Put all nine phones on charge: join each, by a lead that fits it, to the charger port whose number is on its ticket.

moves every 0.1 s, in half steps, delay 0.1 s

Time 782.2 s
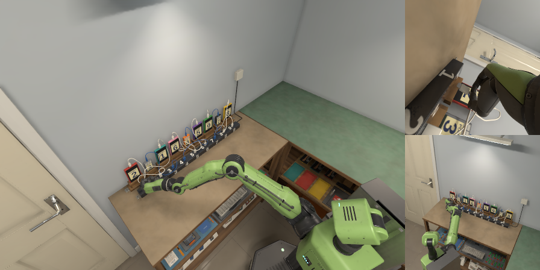C546 R421739403437521575424499436000t516538607i519551608m507545562r490544555e533690384

R500500500
hold
R500500500i502489492
hold
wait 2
R500508500
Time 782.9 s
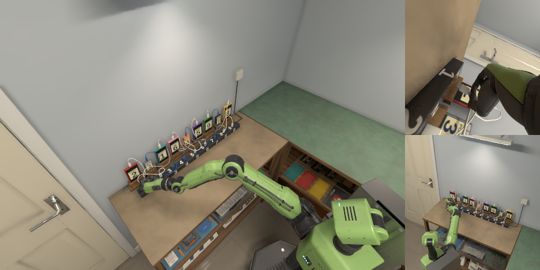C546 R421740403437522574424499435000t516538607i519551609m507545562r490544556e533691384

R500514500501500497500
R500516500
R500510500
R503506497
R506504494
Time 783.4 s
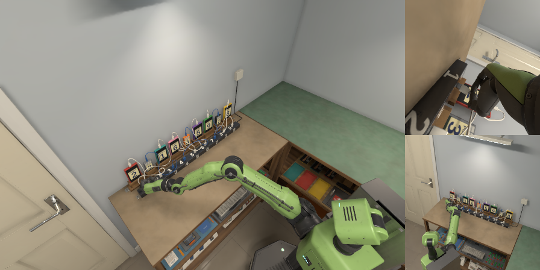C546 R421742403437522575423500436000t516538607i519551609m507545562r490544556e532692383

R510506491
R510506491t503513492i502488491
R506508494t503515491i503486490
R503508497t504517489i504484488
Rt504519488i504483486
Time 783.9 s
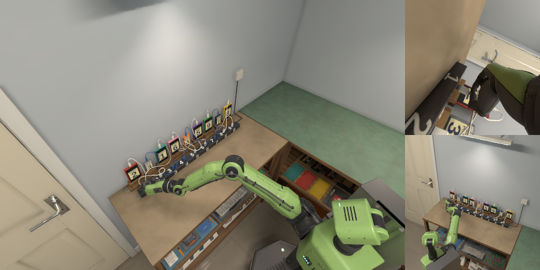C546 R422743402437522575424500436000t516538607i519551609m507545562r490544556e533691384

Rt505521486i505481484
Rt505523484i505480482
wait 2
R502510499i505479482
R501514497
R501520497499500496500
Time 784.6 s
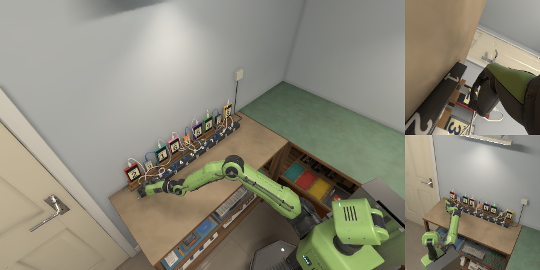C546 R422743402437521575423500436000t515538607i519551609m507545562r490544556e533691384

R501524497
R502526499
R502528499
R500532500499500496500
R498532501
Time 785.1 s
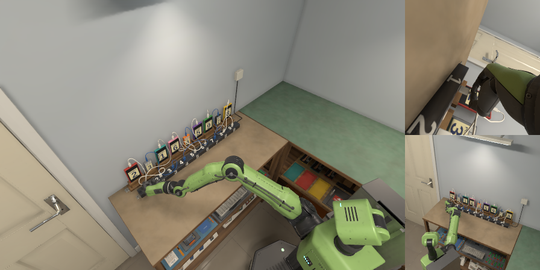C546 R423745401438522575423500436000t515539607i519551609m507545562r490544556e532692383

R502534499499500496500
R500536500
R500536500
R500536500500500494500
hold
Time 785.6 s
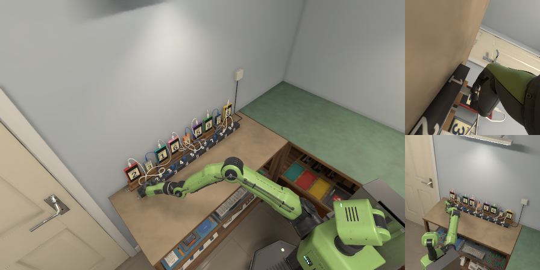C546 R423745402438521576423499437000t512539607i519552610m507545562r490544556e531693382

hold
R500536500
R500538500
hold
R500534500
R498518501499500496500
R494504502500500500500i505479482
R494500502t507515489i503486487m500500502r500498502
Rt506503497i501500495m500498507r500499505
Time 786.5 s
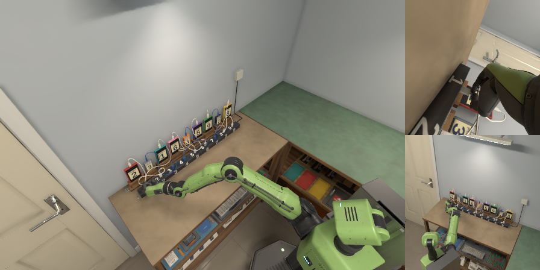C546 R422745402438521576423499437000t513539607i519551610m507545563r490544556e531693383

Rt505493500i499511498m499499508r500497507
R500502500t504490501i498513499r500498507
Rt503489502i498512501m500500506r500499505
Rt501495500i499504501m500500502r500500503
Rt500499499m500500502
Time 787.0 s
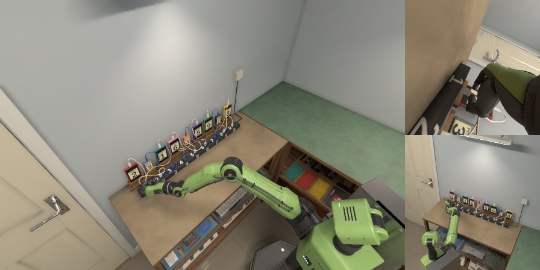C546 R422745402438521576423499437009t517530607i518564607m506544572r490540565e531692383

R501500497t499502499m500500501
R506500494
R513498488500498500500
R527494479498498501500
R539490471498496501500
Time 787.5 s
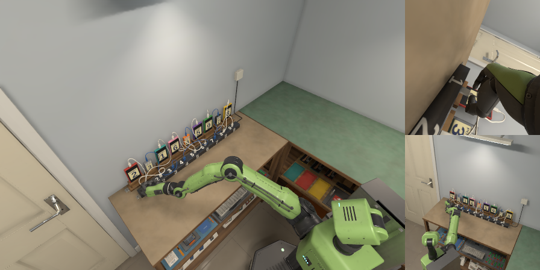C546 R424745400437521575423499436009t517530606i518564608m506544574r490540566e533691384

R554480464499496504500
R562470464500496506500
R565460465500496508500
R556456470500496508500
R534470481502498506500
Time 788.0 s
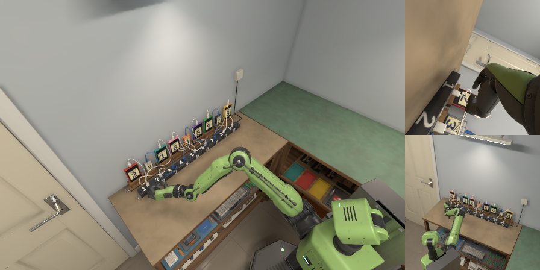C546 R436739392434519573425496434009t517530606i518564608m506544574r490540566e542685393

R512488492
hold
hold
hold
hold
hold
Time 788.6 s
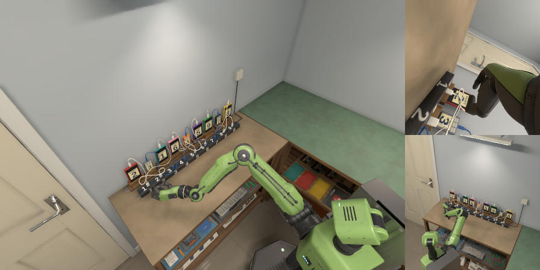C546 R441735390433517572426494433009t517530606i518564608m506544574r490540566e546684397

R498500501
hold
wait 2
R511472503496504508500t499491501i499508500
R525442505493508517500t498482505i498517504
R540410507487510527500t497483510i498517509
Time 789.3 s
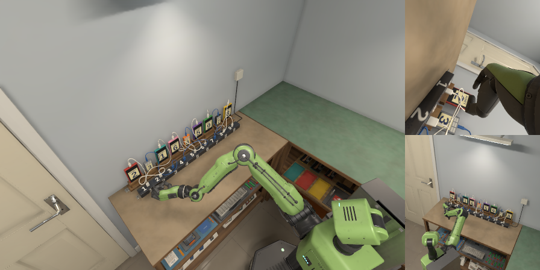C546 R441734390433516573426492433012t517528607i517566608m506544574r490540566e546684397

R549392508487512533500t498488508
R553382509486514536500i499506505
R557380508486514536500t500496502
R559378507488512535500
R559378507490512535500
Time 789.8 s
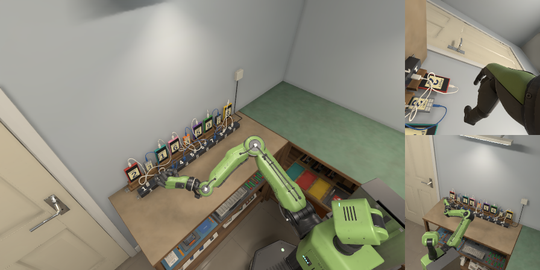C546 R455704393438506578426461445041t515509617i515585618m506544574r490540566e561683409

R559380507491510532500
R559382507491508532500
R559380509493506531500
R561380508495504531500
R561380508496502528500
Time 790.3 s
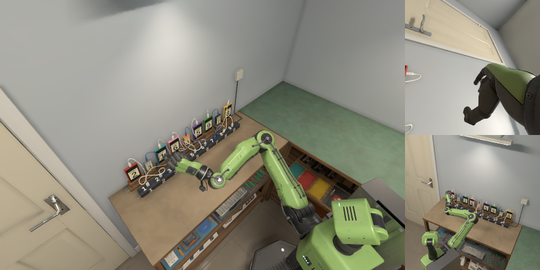C546 R470673395443496582437438454042t515508617i515585618m506544574r490540566e572681414

R561382508498500528500
R561382508500500527500
R563380508502498527500
R563380508503498524500
R563380508507498523500
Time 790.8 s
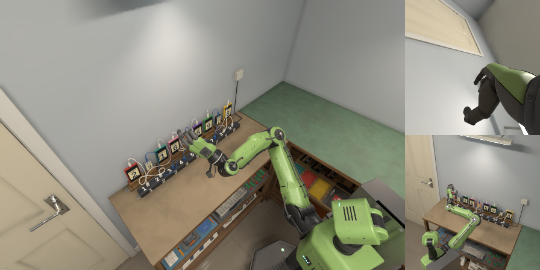C546 R484646398445485582452425455042t515508617i515585618m506544574r490540566e582678415

R563382508508498520500
R563382508510496520500
R563382508512496517500
R566382509514498517500
R568384508515498514500
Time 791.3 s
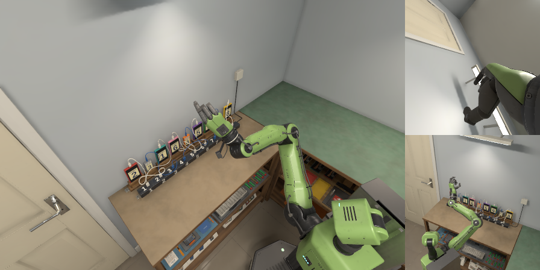C546 R502613401447468579468421447042t515508617i515585618m506544574r490540566e598669412

R569390506514498512500
R558412505511500509500
R544438501509500508500
R523468499
hold
